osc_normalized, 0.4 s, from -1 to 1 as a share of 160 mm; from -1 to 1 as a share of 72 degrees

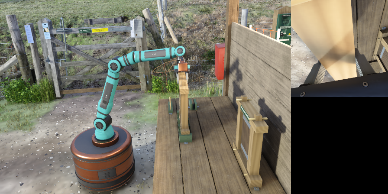R 844 78 390, 19 -38 -90, 90 44 0, 56. Base. Camera 1536 -1553 1011, -49 78 -38, 86 50 -8

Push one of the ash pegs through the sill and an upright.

[-0.004, 0.005, 0.013, 0.001, 0.002, 0.000, -0.27, 0.000, 0.000, 0.000]
